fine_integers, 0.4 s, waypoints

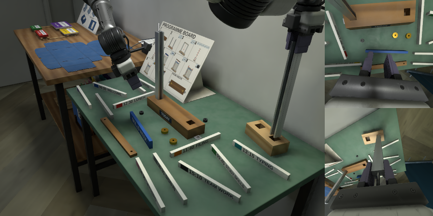R 657 -344 1087, 0 0 -100, -21 -98 0, 26. L 324 35 903, 39 -11 -92, -27 -96 0, 30. Camera -94 -813 1337, 46 73 -50, 85 -53 1
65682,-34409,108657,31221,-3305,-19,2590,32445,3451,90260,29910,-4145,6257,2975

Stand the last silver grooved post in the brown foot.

61950,-29153,110750,29354,-9775,-1329,0,32465,3448,90250,29910,-4144,6259,2975
